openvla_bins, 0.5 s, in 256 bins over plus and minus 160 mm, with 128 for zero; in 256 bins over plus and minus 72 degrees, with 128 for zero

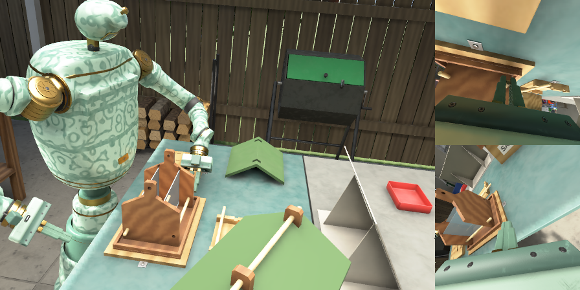R -395 241 943, 80 50 33, -30 81 -49, 0. L -89 155 1294, -15 92 -36, 99 11 -11, 8. Base. Camera 1608, 6 -90 -43

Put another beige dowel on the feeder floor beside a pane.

128 128 128 128 128 128 0 128 129 126 128 128 128 1 128 128 128
